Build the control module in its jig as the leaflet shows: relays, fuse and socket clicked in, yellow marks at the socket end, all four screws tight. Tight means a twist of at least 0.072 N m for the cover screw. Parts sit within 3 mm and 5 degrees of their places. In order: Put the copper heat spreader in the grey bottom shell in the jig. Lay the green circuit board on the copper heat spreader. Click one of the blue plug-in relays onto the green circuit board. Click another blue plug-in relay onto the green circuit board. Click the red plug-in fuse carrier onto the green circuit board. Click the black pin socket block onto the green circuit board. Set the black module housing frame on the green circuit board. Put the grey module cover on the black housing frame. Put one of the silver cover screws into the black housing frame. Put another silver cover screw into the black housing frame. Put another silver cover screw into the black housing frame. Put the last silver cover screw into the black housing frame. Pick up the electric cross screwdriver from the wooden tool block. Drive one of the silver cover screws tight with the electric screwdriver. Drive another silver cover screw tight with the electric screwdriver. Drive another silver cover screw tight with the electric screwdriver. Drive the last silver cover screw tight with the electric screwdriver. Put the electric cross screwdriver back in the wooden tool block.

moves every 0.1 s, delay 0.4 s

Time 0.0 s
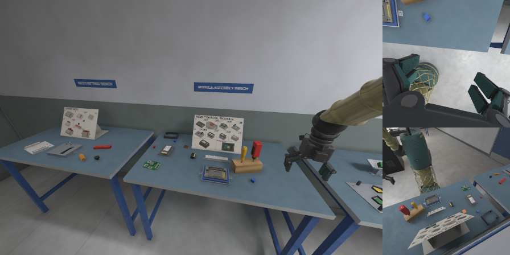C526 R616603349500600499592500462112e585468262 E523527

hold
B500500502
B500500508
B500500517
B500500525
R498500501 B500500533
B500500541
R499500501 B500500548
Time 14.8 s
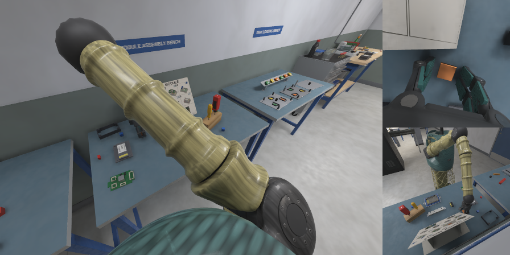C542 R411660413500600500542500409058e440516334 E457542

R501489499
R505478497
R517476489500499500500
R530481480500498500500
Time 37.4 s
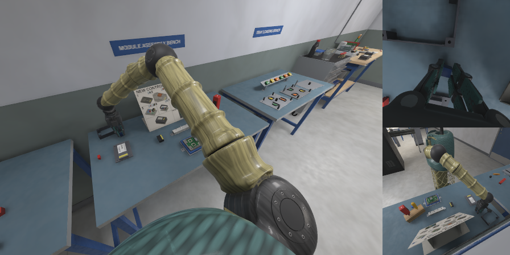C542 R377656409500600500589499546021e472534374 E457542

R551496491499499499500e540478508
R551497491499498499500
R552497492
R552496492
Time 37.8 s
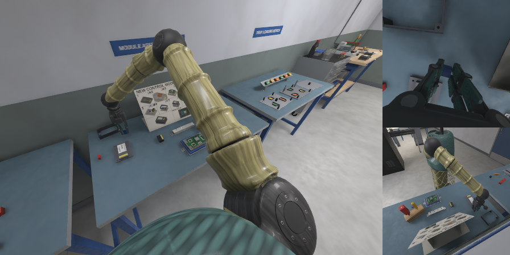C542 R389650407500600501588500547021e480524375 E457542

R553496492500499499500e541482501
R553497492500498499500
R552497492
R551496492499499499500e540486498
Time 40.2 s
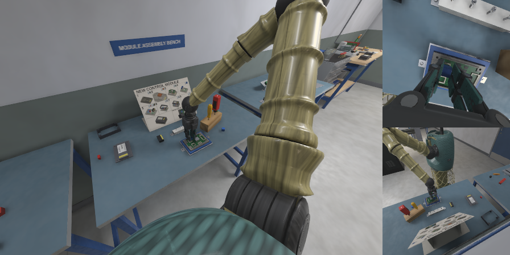C542 R497647391500600500584500555021e569496366 E457542

hold
hold
R499502500
R498505500499500501500
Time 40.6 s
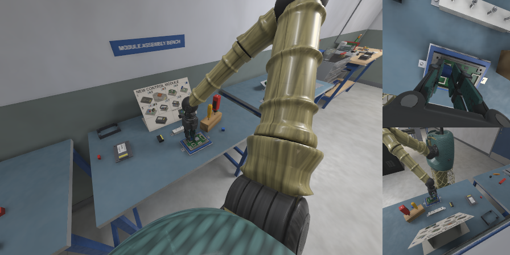C542 R497647391500600500584500555021e569496366 E457542

R499506499
R501505499
hold
hold
R499501500
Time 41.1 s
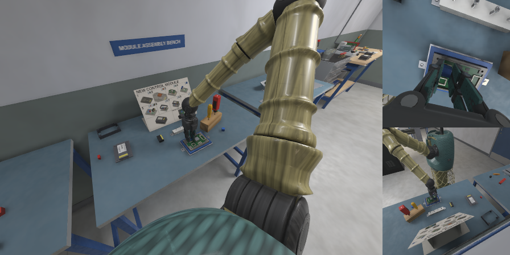C542 R496649391499600499584501555021e569498367 E457542

hold
hold
R500504500
R500507500
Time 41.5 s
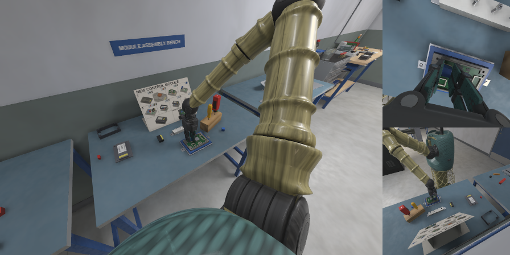C542 R496650391499600499584501555021e569498368 E457542

R500509500e497506505
R500511500
R499511500
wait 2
R500504500
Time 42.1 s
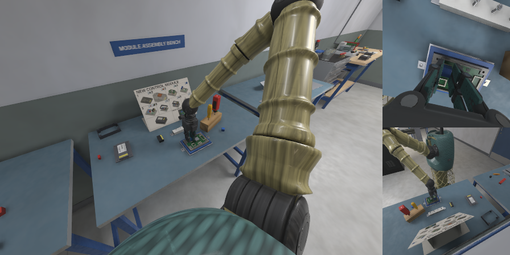C542 R496650391500600500584500555021e568499369 E457542

R500498500
R500497500
hold
hold
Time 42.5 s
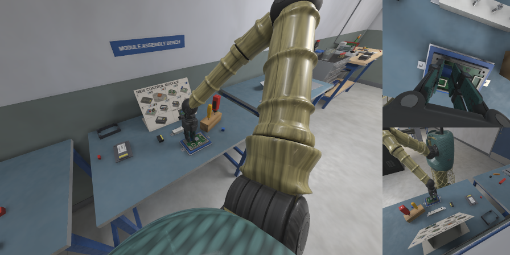C542 R496650391500600500584500555021e568498369 E457542

hold
hold
R500501500
R500501499500500499510
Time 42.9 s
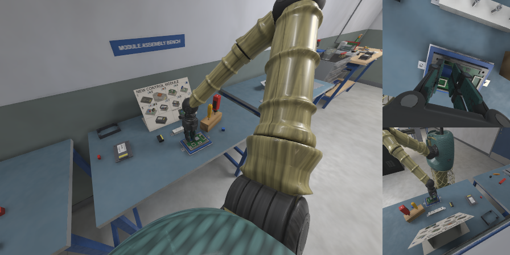C542 R496649391499600499584501555021e569498368 E457542

R500501499500500499507
R500500500500500500500
hold
hold
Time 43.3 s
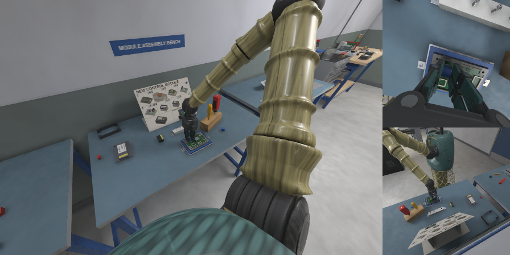C542 R496650391500600499584501555024e568498368 E457542

R499500499
R498500499
hold
hold
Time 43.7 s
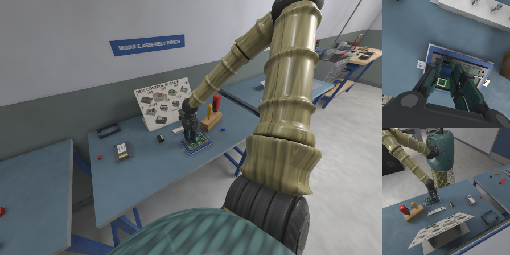C542 R497650391500600499584501555028e568498368 E457542

R501488500e511497494
R504478499500501500518e519493488
R517482498500505500500e522491485
R532492499500510500500e525492483
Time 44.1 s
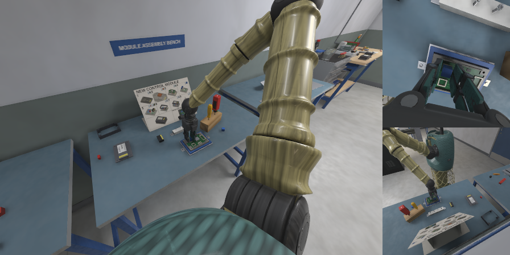C542 R496650391500600499584501555028e568498368 E457542

R544501501500513500500e524491481
R550505502500515500500e505481479
R550505508500516499500e486474482
R548503516500517499500e479477487
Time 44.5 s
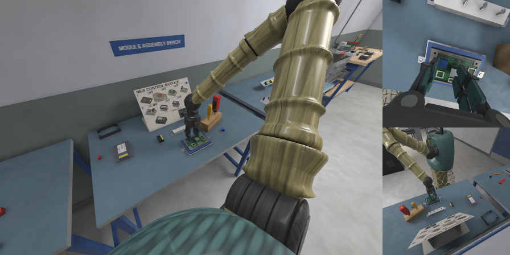C542 R502643391500600499586501550047e575496364 E457542

R545503524500517499500e480485494
R542503532501516499500e484493500
R541504536500515499500e496502504
R538503536500515499500e499505506
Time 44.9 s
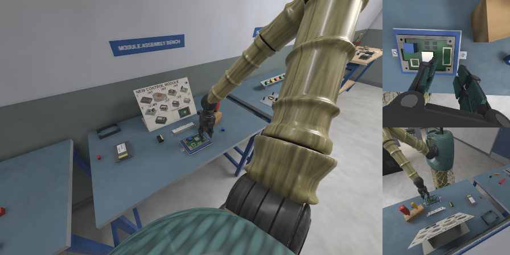C542 R523645394499600499596501529046e578488355 E457542

R535501532501514499500
R530501528501513499500
R524501523501510499500e500507507
R518501518500508499500e492503506
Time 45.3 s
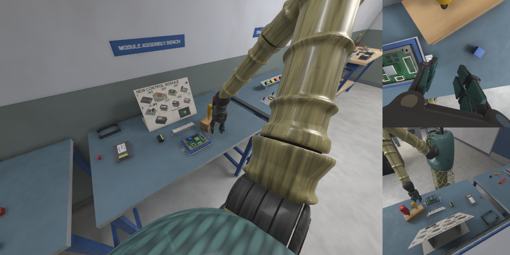C542 R544647410499600499600501501046e575486354 E457542

R512501510500505499500e493501504
R506500505501503499500
R502498501
hold
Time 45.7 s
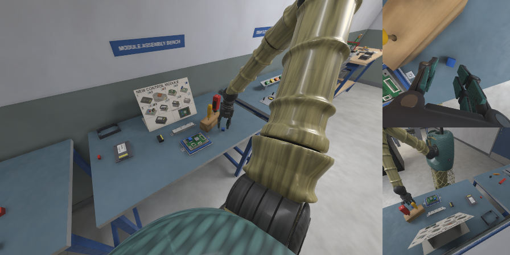C542 R554648420499600500599501486046e577489357 E457542

R500500500
R499500500
hold
hold
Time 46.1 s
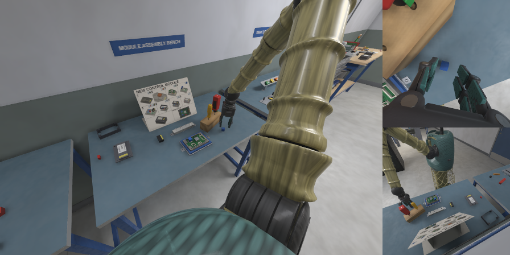C542 R557648422500600500598500482046e575490358 E457542

R500499499
hold
hold
R500499499
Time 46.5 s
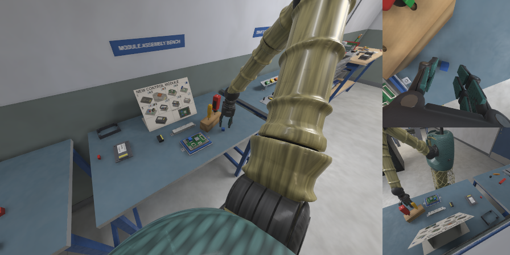C542 R557648422500600500598500482046e575490358 E457542

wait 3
R498508499500499501500
R497515499500498501500
R498517500500498500500
R498514500
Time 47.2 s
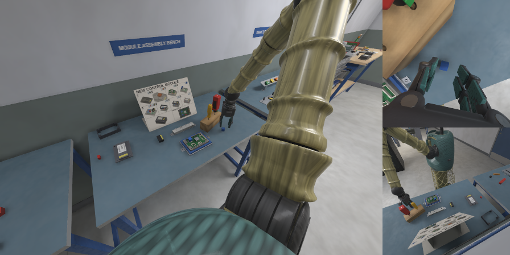C542 R558648422500600500598500482046e575489358 E457542

R499510499
R499506499500500500500
R499502499
hold
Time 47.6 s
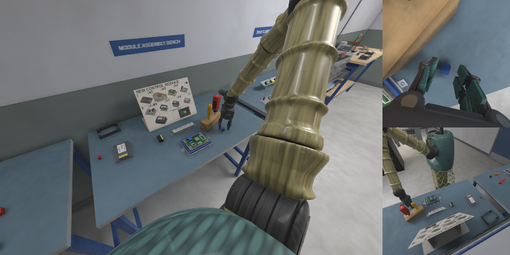C542 R557654422500600500599500484046e575493361 E457542

R500500499500500500467
R499499499
R499499500
R500499500
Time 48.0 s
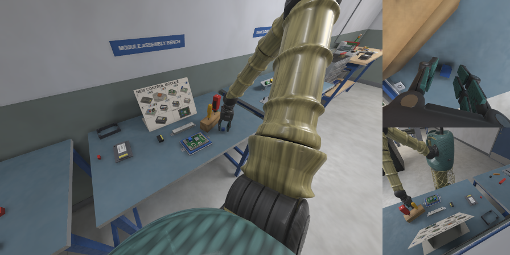C542 R556656422500600500599500484046e574495363 E457542

hold
hold
hold
hold
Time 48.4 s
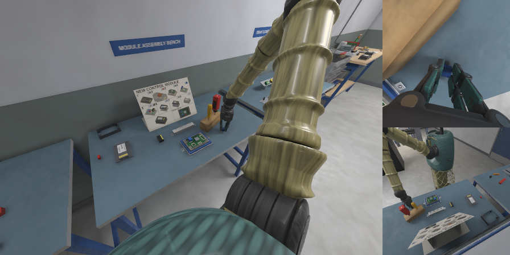C542 R557656422500600500599500484021e574495363 E457542

R499489499
R496479496500499500500
R483479487500494500500e497484487
R469485477500488500500e490484490
R461489472500485500500e482484492
R458490470500484500500e481486492
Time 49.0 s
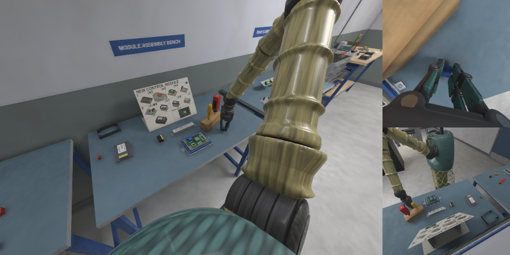C542 R556654422500600500599500485021e574492360 E457542

R459490470500484500500e481487492
R460491470500484500500e481487493
R459492470499484500500
R458491470499485500500
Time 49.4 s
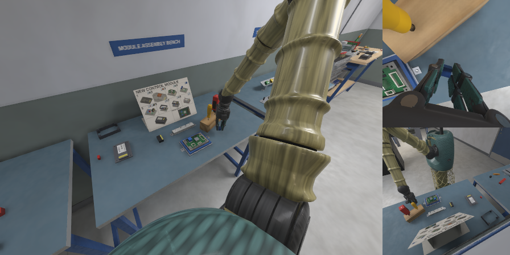C542 R543648412500600500600500503021e566484356 E457542

R458491470499484501500
R458491470500484501500
R462493473500485501500e481492494
R467497476499486500500e485497498
